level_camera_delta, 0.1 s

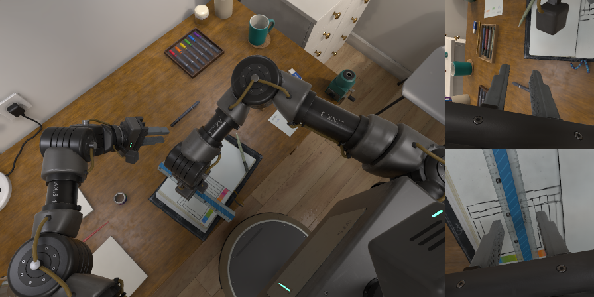R -91 870 185, -3 100 2, 59 0 81, 43. L -179 720 305, 70 64 33, -50 76 -42, 26. Camera 929, 0 94 34, 100 0 0

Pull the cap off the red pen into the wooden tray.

R517470537500502499472 L500500500500500500500
